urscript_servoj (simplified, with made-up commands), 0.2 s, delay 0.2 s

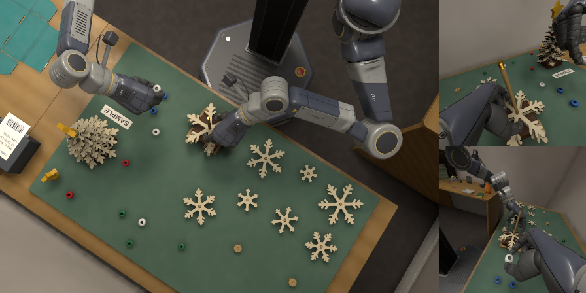R joints 55 82 -73 85 124 -93 -33, 412 -172 175, -40 13 -91, 22 97 4, 8, tips 16 29 124, 15 61 125, 7 44 69, -10 41 61, -21 40 56. L joints 39 63 -87 121 37 -72 80, 426 -5 91, -1 -43 -90, -99 12 -4, 26, tips 15 -18 124, 15 -76 126, 7 -44 72, -10 -41 63, -21 -39 58. Torso joints 513. Base. Camera 582 96 1173, -11 -5 -99, -44 90 0
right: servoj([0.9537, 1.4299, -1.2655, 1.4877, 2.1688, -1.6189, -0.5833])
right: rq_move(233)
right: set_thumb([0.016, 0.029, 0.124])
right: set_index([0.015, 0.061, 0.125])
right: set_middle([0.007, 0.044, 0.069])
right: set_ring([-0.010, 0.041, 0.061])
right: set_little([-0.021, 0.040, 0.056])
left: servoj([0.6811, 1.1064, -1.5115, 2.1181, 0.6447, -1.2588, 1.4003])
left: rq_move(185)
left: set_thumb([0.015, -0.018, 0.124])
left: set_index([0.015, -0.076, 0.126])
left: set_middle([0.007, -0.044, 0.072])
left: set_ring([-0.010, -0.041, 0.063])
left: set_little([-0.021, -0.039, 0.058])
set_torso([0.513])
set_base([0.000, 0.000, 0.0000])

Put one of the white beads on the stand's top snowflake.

right: servoj([0.7473, 1.5615, -1.2063, 1.4218, 2.2248, -1.5542, -0.4146])
right: rq_move(255)
right: set_thumb([0.016, 0.035, 0.123])
right: set_index([0.016, 0.056, 0.124])
right: set_ring([-0.010, 0.041, 0.062])
left: servoj([0.9529, 1.1773, -1.4340, 2.1656, 0.9221, -1.1890, 1.1489])
left: rq_move(189)
left: set_thumb([0.015, -0.019, 0.125])
left: set_index([0.015, -0.075, 0.126])
left: set_middle([0.007, -0.044, 0.075])
left: set_ring([-0.010, -0.041, 0.065])
